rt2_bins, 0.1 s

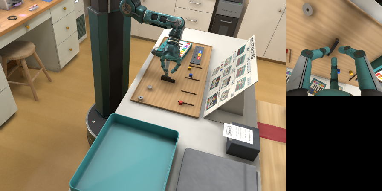R 335 55 847, 0 0 -100, -49 87 0, 29, tips 0 -23 152, 19 11 153, -20 11 153. Base. Camera 1024 -762 1575, -55 52 -65, 64 76 7

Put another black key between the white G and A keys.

0 127 128 124 128 128 128 196 128 128 128 128 128 128 128 128 128 128 128 128
